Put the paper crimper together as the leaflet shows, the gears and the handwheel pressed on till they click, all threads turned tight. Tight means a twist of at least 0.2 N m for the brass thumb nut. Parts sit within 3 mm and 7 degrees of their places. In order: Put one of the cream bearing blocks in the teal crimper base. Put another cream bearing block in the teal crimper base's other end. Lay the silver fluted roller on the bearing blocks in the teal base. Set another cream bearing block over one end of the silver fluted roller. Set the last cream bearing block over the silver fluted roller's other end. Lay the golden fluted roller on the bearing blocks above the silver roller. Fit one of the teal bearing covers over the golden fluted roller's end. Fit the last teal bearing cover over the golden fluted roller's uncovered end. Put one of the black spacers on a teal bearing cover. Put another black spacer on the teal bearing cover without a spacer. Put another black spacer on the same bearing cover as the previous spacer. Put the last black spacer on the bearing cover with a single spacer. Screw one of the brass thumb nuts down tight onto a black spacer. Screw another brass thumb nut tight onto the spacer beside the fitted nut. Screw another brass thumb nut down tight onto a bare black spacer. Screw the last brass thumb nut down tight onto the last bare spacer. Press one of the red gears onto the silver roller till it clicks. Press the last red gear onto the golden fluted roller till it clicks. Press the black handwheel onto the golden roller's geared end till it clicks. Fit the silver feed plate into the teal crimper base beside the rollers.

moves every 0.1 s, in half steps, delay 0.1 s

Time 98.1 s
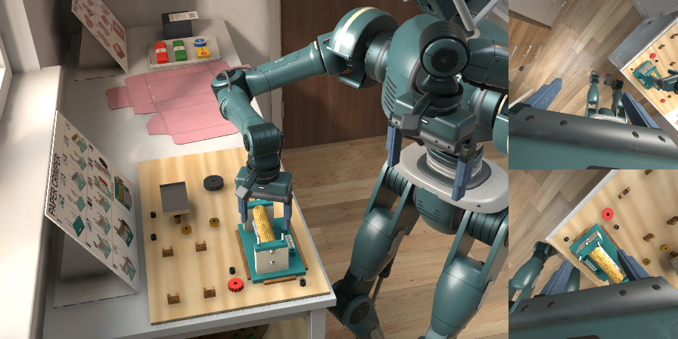C536 R497725513500600501406500533085e480681584 L561648446500600500434500575110e632615437

R448542505500572500500
R452554505500572500500
R458560502500572500500
R462564502500572500500
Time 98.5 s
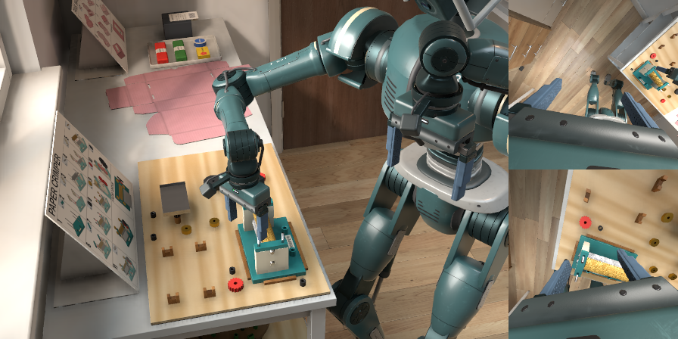C536 R487731514501600501436500576085e481684587 L561648446500600500434500575110e632615437

R468564501500572500500
R472564501500568502460
R480558502500560502460
R488550501500550502460
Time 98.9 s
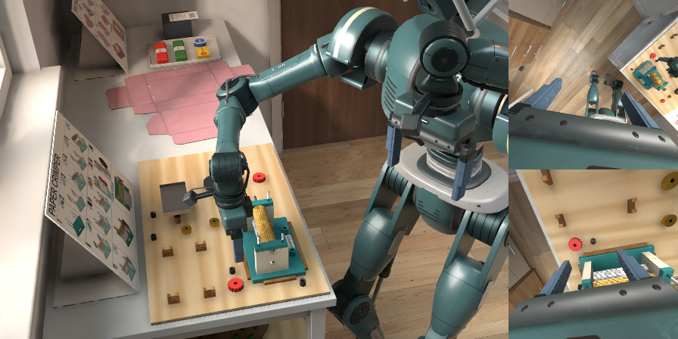C536 R480743514502600501477500597085e484690588 L561648446500600500434500575110e632615437

R496536500500530500460
R500522498500512500464
R500510500
hold
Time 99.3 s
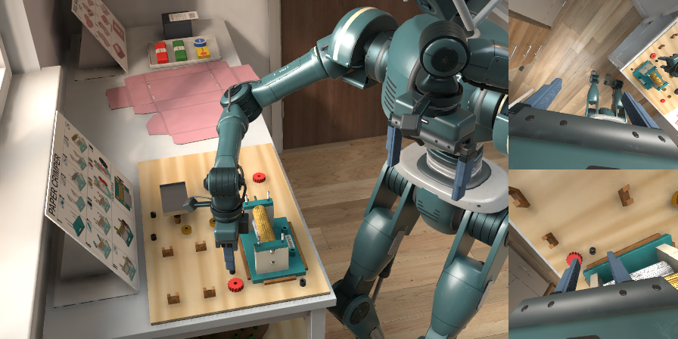C536 R478753514501600501507499600046e486694588 L561648446500600500434500575110e632615437

hold
hold
R500520500
R500540500
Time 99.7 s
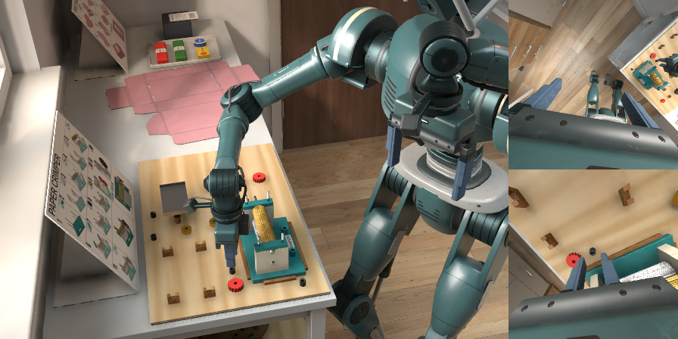C536 R478753514501600501507499600028e486694588 L561648446500600500434500575110e632615437

R500546500498498500500
R500540500
R500524500
R500512500
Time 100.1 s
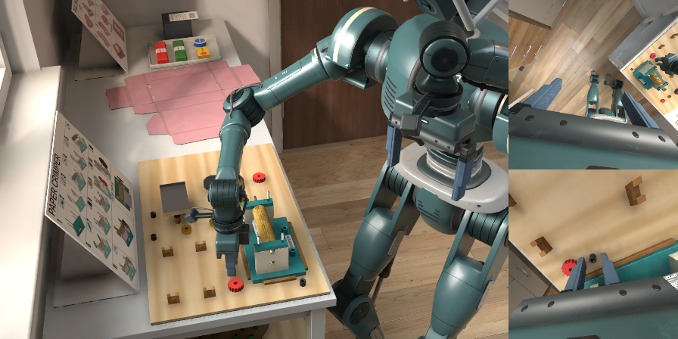C536 R478760514501600500506500600028e487697588 L561648446500600500434500575110e632615437

hold
hold
R500500500500500500478
hold
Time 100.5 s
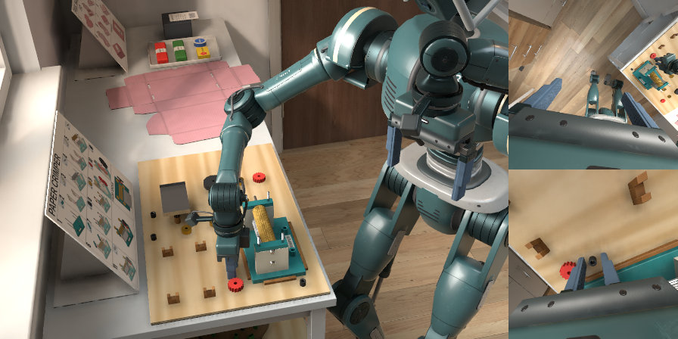C536 R478763514501600500506500600028e488697588 L561648446500600500434500575110e632615437

hold
hold
hold
hold
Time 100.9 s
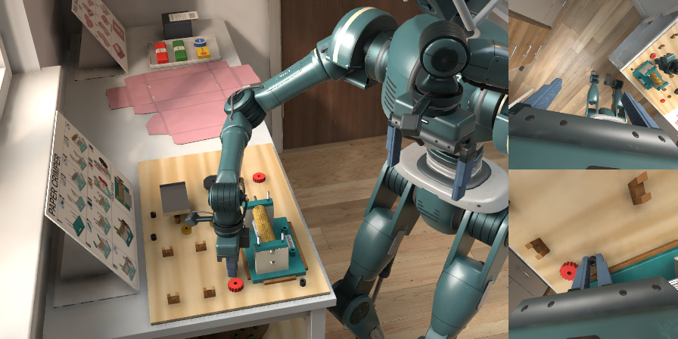C536 R478763514501600500506500600013e488697588 L561648446500600500434500575110e632615437

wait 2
R500474500
R502444500
R508418497
R518406496
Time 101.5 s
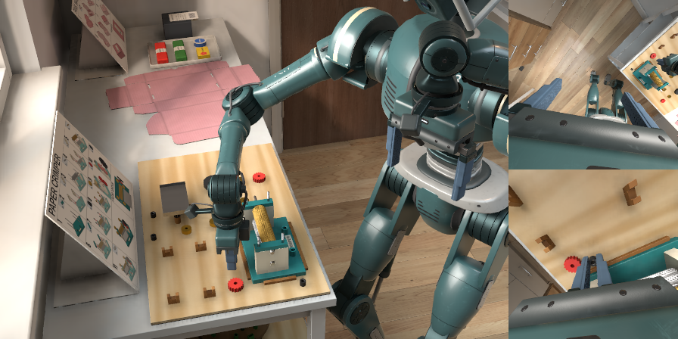C536 R478755514501600500506500600013e486695588 L561648446500600500434500575110e632615437

R529402493
R543408491
R555424488
R559442488
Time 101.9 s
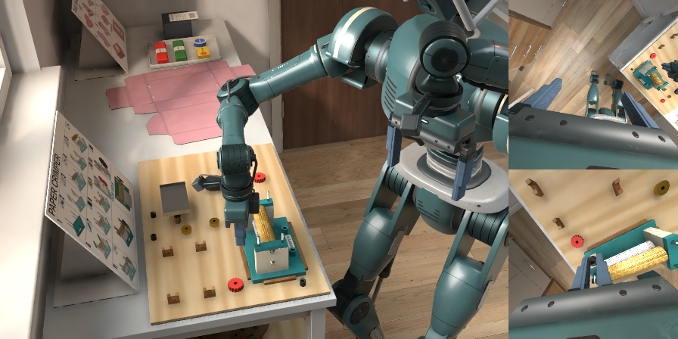C536 R485736512500600500506500600013e484690588 L561648446500600500434500575110e632615437

R547474491
R527500493
R512510497
hold
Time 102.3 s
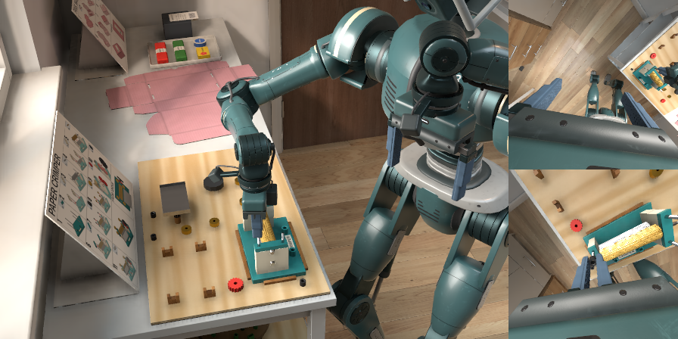C536 R494731511501600500506500600013e483689584 L561648446500600500434500575110e632615437

hold
hold
R500502500
R502506500
R502510500
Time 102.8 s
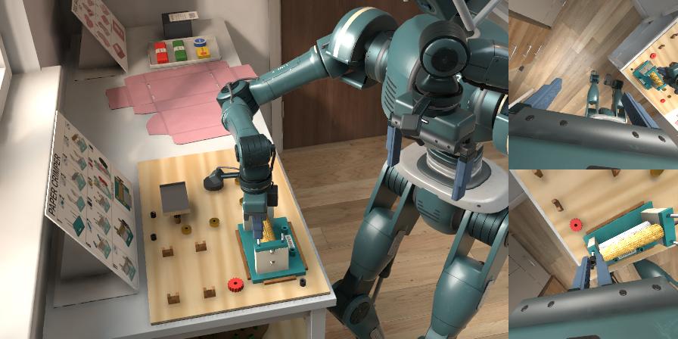C536 R494732511501600500506500600013e484690584 L561648446500600500434500575110e632615437

R500512500
R500512500
R500512500
R500512500
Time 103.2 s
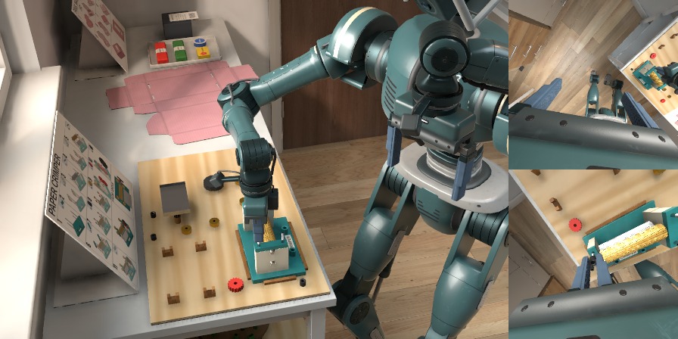C536 R494734511501600500506500600013e484690584 L561648446500600500434500575110e632615437

R500512500
R500512500
R500512500
R500512500
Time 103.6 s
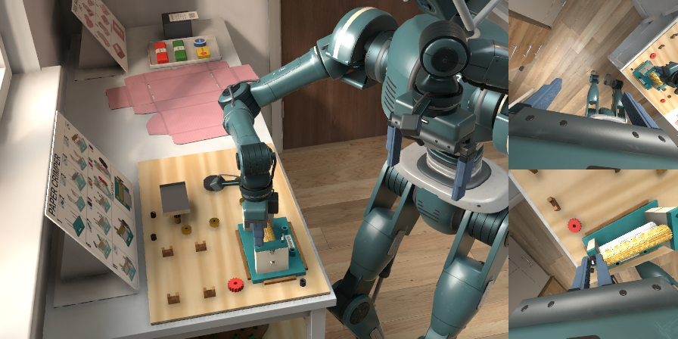C536 R494737511501600500506500600013e484691585 L561648446500600500434500575110e632615437

R500512500
R500512500
R500512500
R500510500
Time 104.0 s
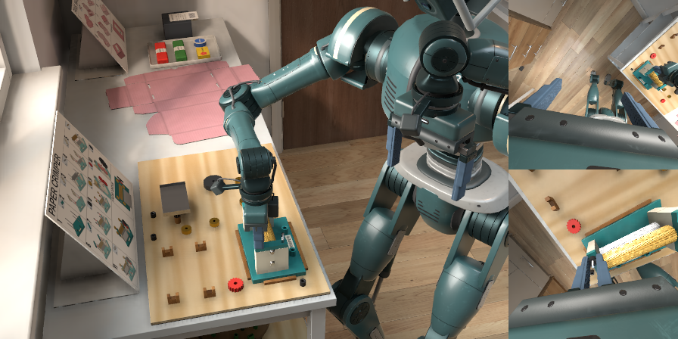C536 R494739511501600500506500600013e485692585 L561648446500600500434500575110e632615437

hold
R500502500
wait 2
R500502500500500500512
hold
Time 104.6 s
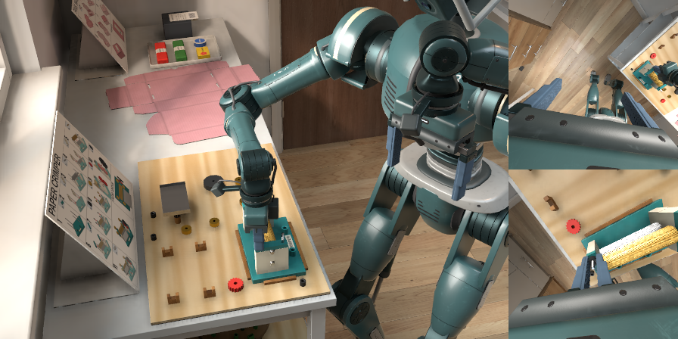C536 R494740511501600500506500600013e485693585 L561648446500600500434500575110e632615437

hold
hold
hold
hold
R496474502
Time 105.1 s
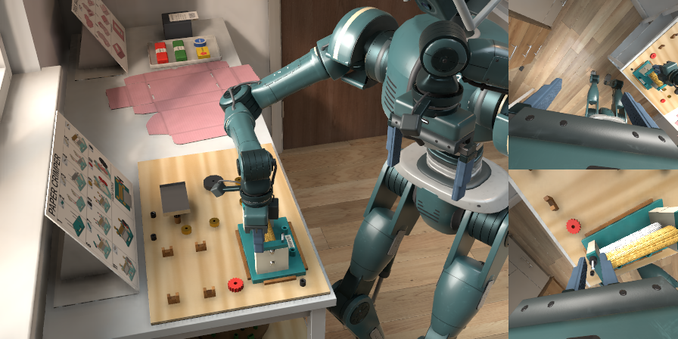C536 R494740511501600500506500600025e485693585 L561648446500600500434500575110e632615437

R489446507500500500503
R462434520
R433442535
R410466548
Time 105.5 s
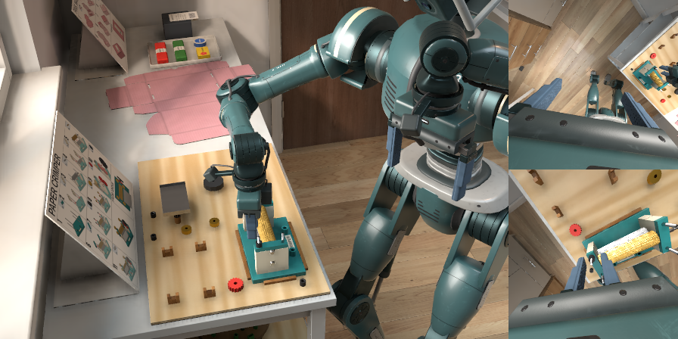C536 R491731512501600500506500600028e483689586 L561648446500600500434500575110e632615437

R403490552
R403512552
R401522553
R403530552
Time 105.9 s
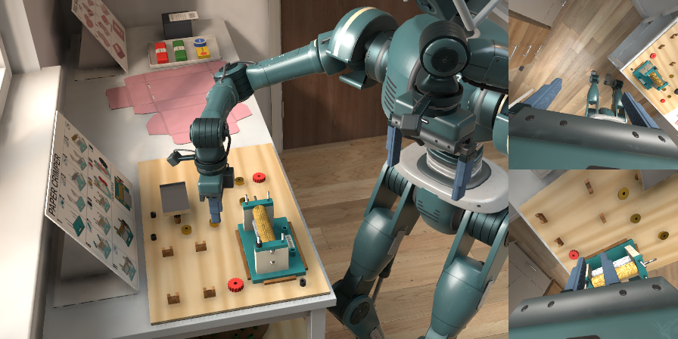C536 R469729524501600500506500600028e481683596 L561648446500600500434500575110e632615437

R403532552
R403536550
R405540550500502502500
R408548548
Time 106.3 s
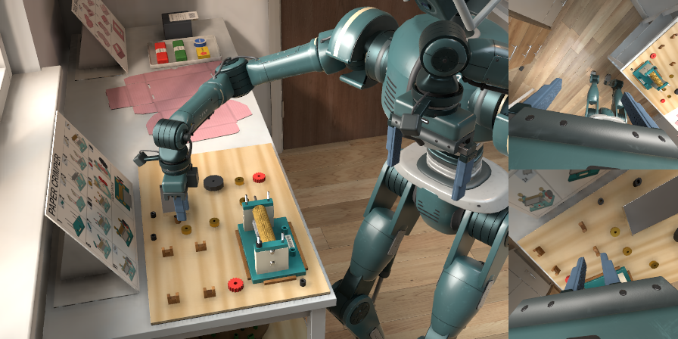C536 R448736535502600500506500600028e482682601 L561648446500600500434500575110e632615437

R412554545
R428560538
R445560528
R469548515
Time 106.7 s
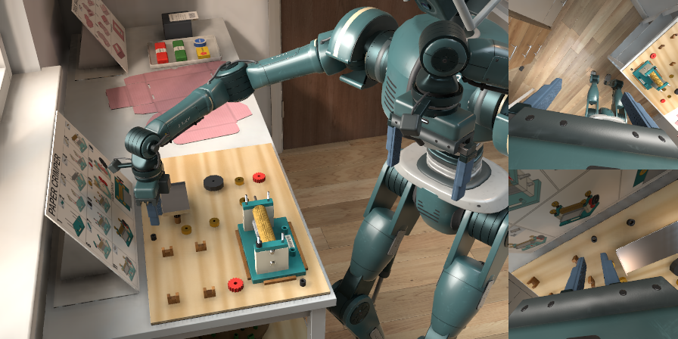C536 R431747544501600500507500600028e482684598 L561648446500600500434500575110e632615437

R486530505
R498514500
R500506498
hold
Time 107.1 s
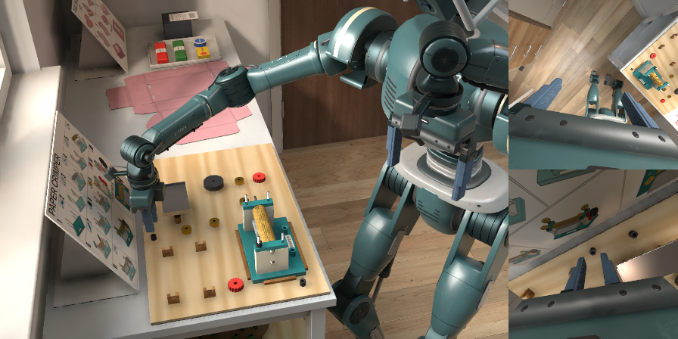C536 R428753545501600500507500600028e482686595 L561648446500600500434500575110e632615437

hold
R500520500
R500540500
R502548500
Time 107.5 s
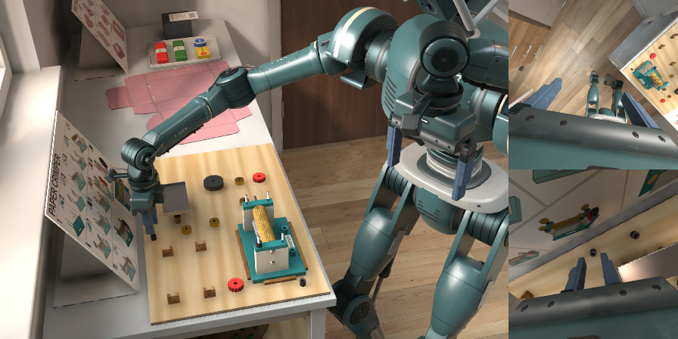C536 R428756545501600501507499600028e482686595 L561648446500600500434500575110e632615437

R500540500
R500524500
R500512500
hold
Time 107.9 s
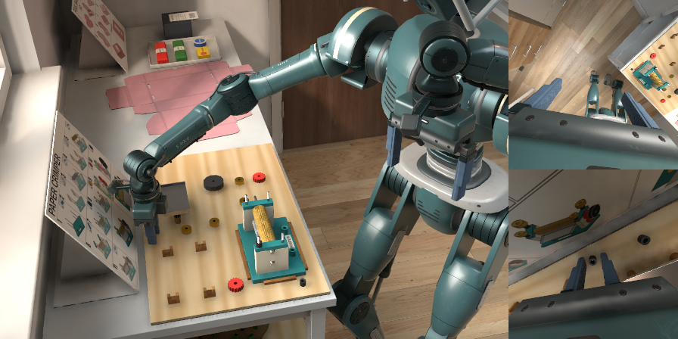C536 R428763545501600500507499600028e483689592 L561648446500600500434500575110e632615437

hold
R500500500500500500479
hold
hold
